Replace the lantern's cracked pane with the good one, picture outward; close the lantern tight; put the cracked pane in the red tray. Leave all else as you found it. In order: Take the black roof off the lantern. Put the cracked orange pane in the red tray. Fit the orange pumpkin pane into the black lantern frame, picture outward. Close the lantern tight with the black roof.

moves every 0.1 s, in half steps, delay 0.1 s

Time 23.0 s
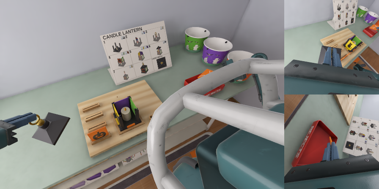C548 R589634394424563517439422514002e635635319 L410593314527556578594500467005e409625232

hold
R498500500
R492506504500506500500
R486514510502512500500
R482532514502516500500
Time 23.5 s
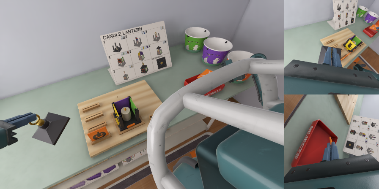C548 R587635395425563521439422516002e635636318 L410593314527556578594500467005e409625232

R482546516500516500500
R488546512500510500500
R496540504
R500530500500502500500
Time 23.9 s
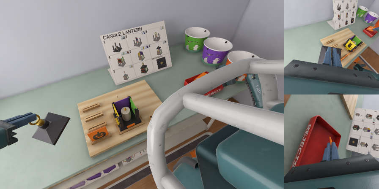C548 R585645398427563526440423521002e633641315 L410593314527556578594500467005e409625232

R500522500500500500540
R500510500500500500500
hold
hold
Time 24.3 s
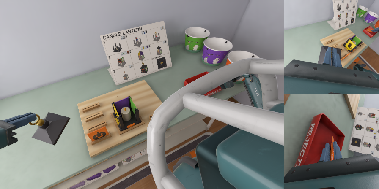C548 R585648398427563526440422521021e632642314 L410593314527556578594500467005e409625232

hold
hold
hold
hold
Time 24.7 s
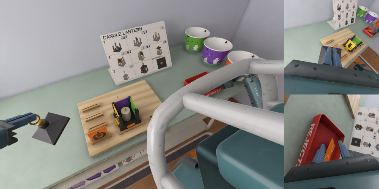C548 R585647398427563526440422521042e632642314 L410593314527556578594500467005e409625232

hold
hold
hold
R512494496
R522484494e504498498
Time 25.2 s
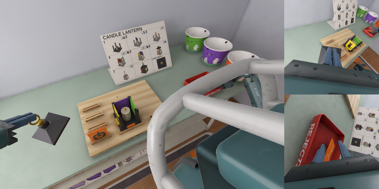C548 R586647397427563527440422521042e633641314 L410593314527556578594500467005e409625232

R524460491
R516438492498500500500
R500422484494500500500
R479418476488502498482
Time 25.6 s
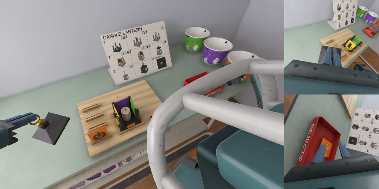C548 R589635395427563525441423523042e635637316 L410593314527556578594500467005e409625232

R449436465478506498500
R423460454468508499500e497478524
R409476448464510497500e487484528
R405482446464510497500
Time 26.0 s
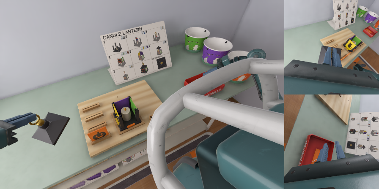C548 R574625387430569516441431541024e635631322 L410593314527556578594500467005e409625232

R403484444464510499500
R403484444466510499500
R401484446466508499500e457496545
R401486446466508499500e443504547
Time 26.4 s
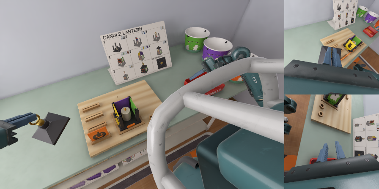C548 R553622375432573503444445562024e629628330 L410593314527556578594500467005e409625232

R401486446468508499500e433506548
R401486444470508499500
R401488446470508499500
R401490446470508499500
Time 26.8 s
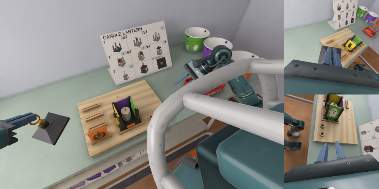C548 R532619364433574491447462576024e615629339 L410593314527556578594500467005e409625232

R401490446472508499500
R401490446474508499500
R403492446474508499500e412508520
R403494446476506499500
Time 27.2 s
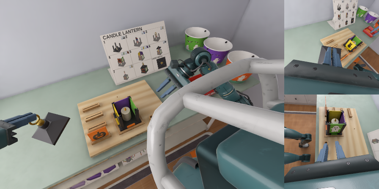C548 R511617352434572480452479585024e597630345 L410593314527556578594500467005e409625232

R401496446478506500500
R401496448480506500500
R401500450482506500500
R401506450484504500500
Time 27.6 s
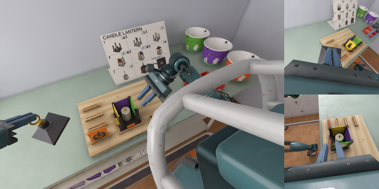C548 R489617341433569472455493589024e579630347 L410593314527556578594500467005e408625232

R403512450488504500500e418506484
R403516450492502500500
R403520452494502500500
R403522454
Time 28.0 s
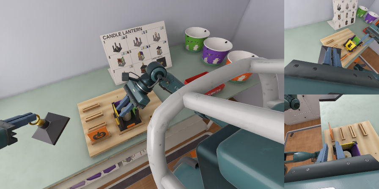C548 R468620331433567468457500590024e562630343 L410593314527556578594500467005e409625232

R407524456498502502500
R415524460
R437520471
R460512483e470502483
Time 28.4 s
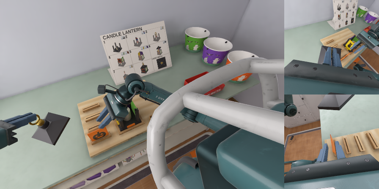C548 R450625322433567468457500590024e550629339 L410593314527556578594500467005e409625232

R482506494e484504488
hold
hold
hold
hold
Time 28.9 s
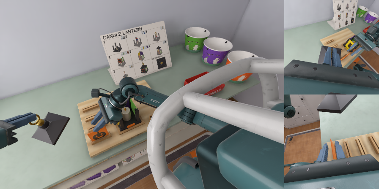C548 R448626321433567468457500590024e548630337 L410593314527556578594500467005e409625232

R498508498
R494518496
R490526496
R490530496
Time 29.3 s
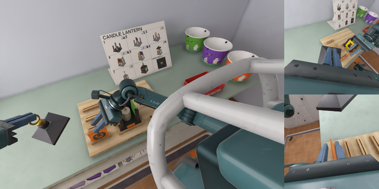C548 R447629321433567468457500590024e548631336 L410593314527556578594500467005e409625232

R492528496
R496522498
R498516498
R498514500
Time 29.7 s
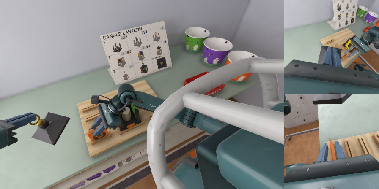C548 R446634320433567468457500590024e548633335 L410593314527556578594500467005e409625232

hold
hold
hold
R500500500500498500476
hold
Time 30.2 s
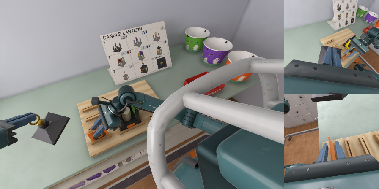C548 R445635320433567468457500590024e548634335 L410593314527556578594500467005e409625232

R500500500500500500500
hold
hold
hold
